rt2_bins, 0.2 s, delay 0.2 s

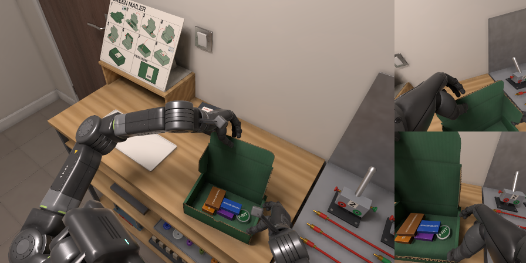R 557 -153 898, 2 51 -86, 100 -2 1, 87, tips 14 -5 124, 22 95 126, 7 97 125, -10 40 66, -21 39 60. L 628 12 1084, 22 -39 -89, -97 -15 -17, 21, tips 15 -29 125, 24 -64 126, 6 -65 125, -10 -40 66, -22 -39 60. Base. Camera 142 -248 1686, 53 44 -73, 63 -77 0

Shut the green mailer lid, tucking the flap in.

0 131 126 129 127 132 144 26 131 130 129 131 131 127 128 128 128 128 128 128 128 128 128 127 128 128 128 128 129 199 128 128 128 128 128 128 128 128 128 128 128 128 128 128 128 128 128 128
